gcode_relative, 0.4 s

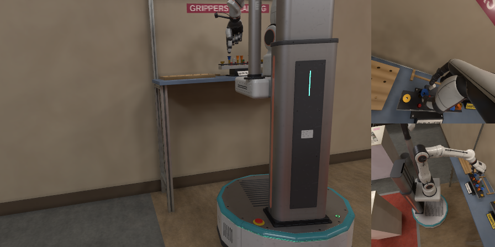R 571 120 1017, 4 0 -100, 99 -16 4, 21, tips 31 34 177, 30 97 179, 8 57 91, -14 54 84, -30 53 77. Base. Camera -1214 513 934, 98 -4 -21, -5 -100 -5

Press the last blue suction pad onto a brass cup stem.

G91 G1 X-7.6 Y-3.5 Z36.6 A0.0 B0.0 C0.0 S64.2
M100 (thumb) -9.6 -15.6 -1.0
M100 (index) 3.7 17.0 -1.0
M100 (middle) 0.6 50.0 84.0
M100 (ring) -0.8 2.8 9.6
M100 (little) 0.4 1.1 4.7
